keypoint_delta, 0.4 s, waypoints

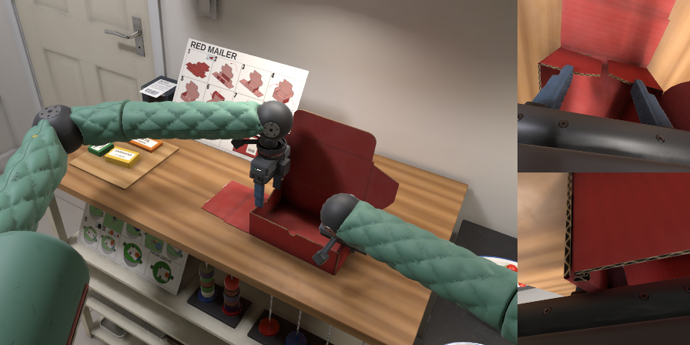R 248 791 756, 27 86 43, -84 0 54, 10. L 53 732 872, 0 100 -1, 53 1 85, 76. Base. Camera 817, 2 61 79, 100 -4 0

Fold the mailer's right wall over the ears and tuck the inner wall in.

R503514499496499505503499500 L497502502499500506499499495 B500500500
